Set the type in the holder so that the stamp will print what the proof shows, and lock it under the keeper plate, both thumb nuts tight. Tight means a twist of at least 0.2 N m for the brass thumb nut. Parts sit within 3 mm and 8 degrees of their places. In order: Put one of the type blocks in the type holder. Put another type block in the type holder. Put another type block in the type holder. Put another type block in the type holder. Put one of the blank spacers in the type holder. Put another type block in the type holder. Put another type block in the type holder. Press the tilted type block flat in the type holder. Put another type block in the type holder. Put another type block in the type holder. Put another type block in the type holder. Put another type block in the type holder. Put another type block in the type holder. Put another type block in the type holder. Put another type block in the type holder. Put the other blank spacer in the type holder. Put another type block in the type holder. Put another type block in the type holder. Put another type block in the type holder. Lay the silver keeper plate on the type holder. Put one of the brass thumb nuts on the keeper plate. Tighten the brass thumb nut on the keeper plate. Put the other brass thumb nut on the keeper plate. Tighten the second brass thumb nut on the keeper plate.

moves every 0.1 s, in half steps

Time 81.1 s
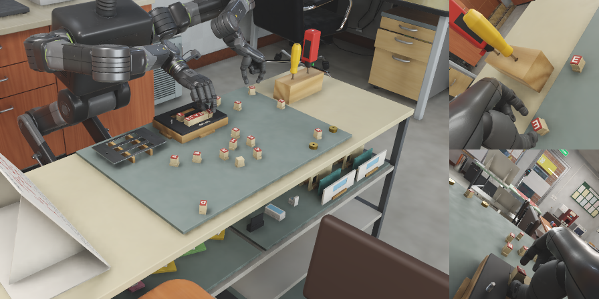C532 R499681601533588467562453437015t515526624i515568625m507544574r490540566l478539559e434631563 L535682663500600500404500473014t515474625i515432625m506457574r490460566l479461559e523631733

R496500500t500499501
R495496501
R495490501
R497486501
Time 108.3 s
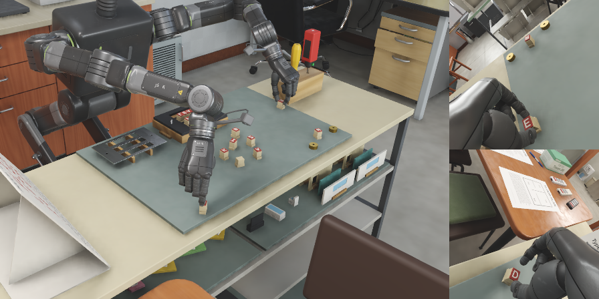C532 R499683494500600500488500401015t515526624i515568626m506544574r490541566l478540560e432635560 L558688637500600499426501567007t515469625i515438626m507456574r490460566l478461560e525637732

Lt501491497i502512496m500500497r500500497l501500498
L497494501t502487495i503515494
L497472501t501486495m500500497r500500497l501499497
L497446501t501485495i502514495m500500497r500500497l501499497
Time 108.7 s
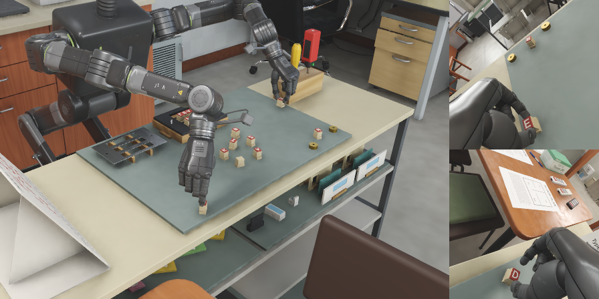C532 R499683494500600500488500401015t515526624i515568626m506544574r490541566l478540560e432635560 L558686637500600500426500567006t515469624i516440625m507456571r490460563l479461557e525636732

L490442497500510500500m500500497
L479456492502522501500t502485496m500500497r500500497l500500498
L466476486502542501500
L454488479502560501500m500500497r500499497l500500498e499496497
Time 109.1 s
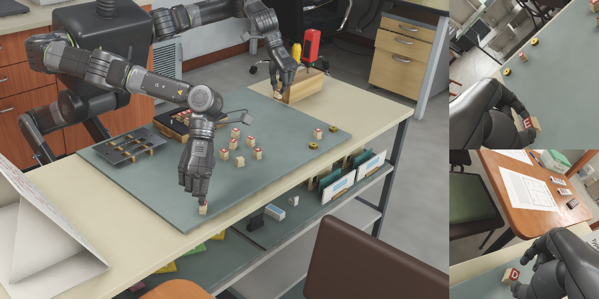C532 R498683494500600500488500401015t515526624i515568626m506544574r490541566l478540560e432635560 L554678635500600501441499581005t515468624i516440625m507456568r490460559l479460554e525635732

L442496476503576502500e503492490
L433496471503584502500m500500497l500499498e508492479
L429498471503588502500m500500497r499499498l500499498e513490468
L429500471503592499500
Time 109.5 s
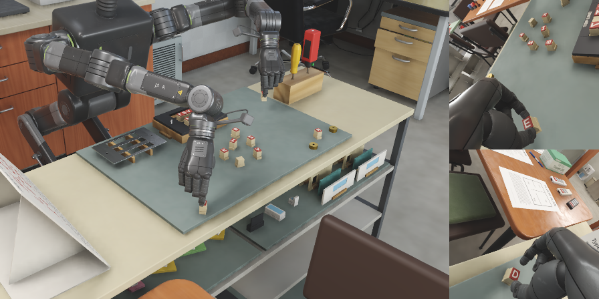C532 R498683494500600500488500401015t515526624i515568626m506544574r490541566l478540560e432635560 L541678629500600504496496600006t515468624i516440625m507456564r490459557l478459552e526633729

L429496471503592499500
L429496471503592499500m500499499r500498499l500499499
L427494470504592500500
L429490471503590499500e519486415
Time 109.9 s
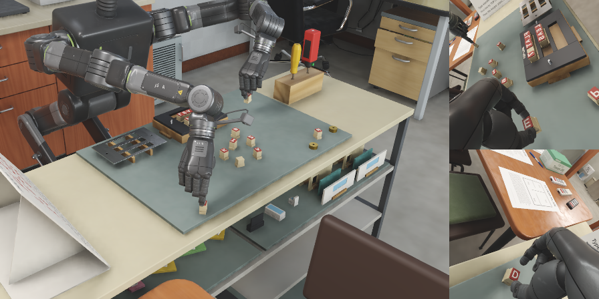C532 R499683494500600500488500401015t515526624i515568626m506544574r490541566l478540560e432635560 L527677623503600505556494583006t515468624i516440625m507455563r490457556l478458551e530632717

L428480472504590498500e514482412
L428470472502592497500e509480405
L428466472502592497500e504482402
L428470472502590497500e498482400
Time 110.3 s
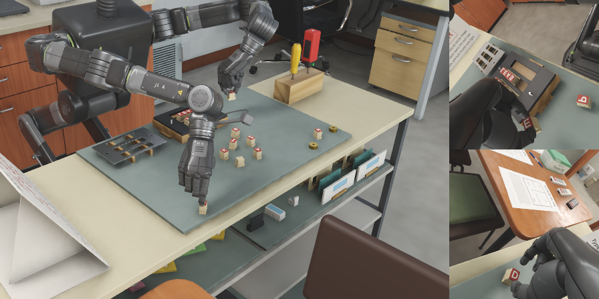C532 R498683494500600500488500401015t515526624i515568626m506544574r490541566l478540560e432634560 L514672617508600503594491532006t515468624i516440625m507455563r490457556l478458551e532628699

L430480473500590496500e492488397
L431492472500590496500e486490396
L429498471499590497500e479492391
L430498473499588497500e474492400
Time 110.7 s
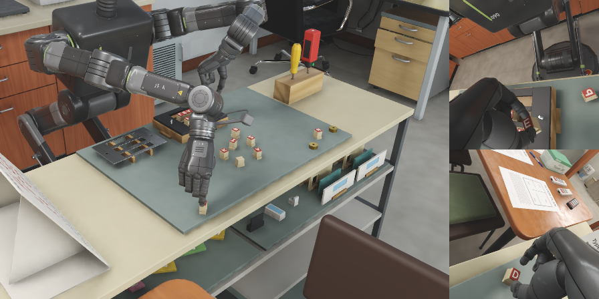C532 R499683494500600500488500401015t515526624i515568626m506544574r490541566l478540560e432635560 L500670611511599496595489471006t515468624i516440625m507455563r490457556l478458551e530625679

L436498478499582497500
L446500481499570497500
L460506485499550497500
L473516491499534497500
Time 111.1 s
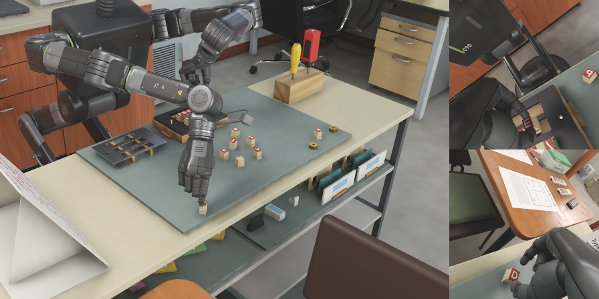C532 R498683494500600500488500401015t515526624i515568626m506544574r490541566l478540560e432634560 L490671606510599491573487433006t515468624i516440625m507455563r490457556l478458551e525625664

L486530496e494510480
L496538500500506500500
L499528502
hold
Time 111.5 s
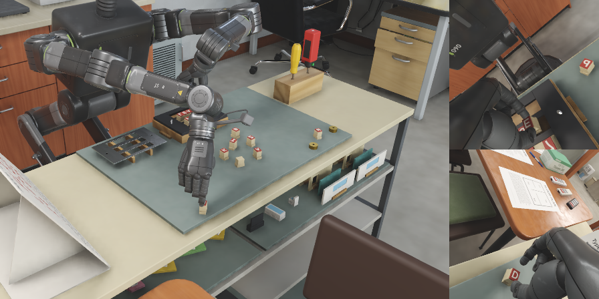C532 R498683494500600500488500401015t515526624i515568626m506544574r490541566l478540560e432634560 L489677606509599491569487429006t515468624i516440625m507455563r490457556l478458551e525628661

hold
hold
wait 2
L501498503
hold
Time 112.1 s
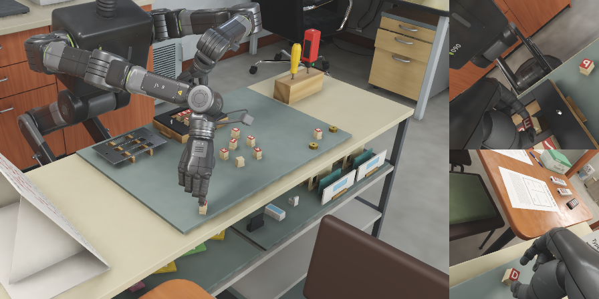C532 R498683494500600500488500401015t515526624i515568626m506544574r490541566l478540560e432634560 L489677606509599491570487429006t515468624i516440625m507455563r490457556l478458551e525628661

hold
hold
L499500502
L498502499500498500500
L496504495
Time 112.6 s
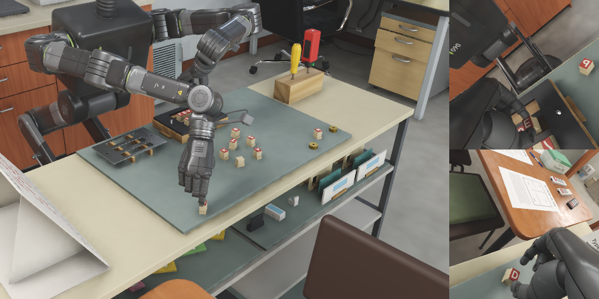C532 R498683494500600500488500401015t515526624i515568626m506544574r490541566l478540560e432634560 L489678606509599491570487430006t515468624i516440625m507455563r490457556l478458551e525628662

L494506494499498502500
L495506497
L497506501
L496504502502500501500t503485495i502514495
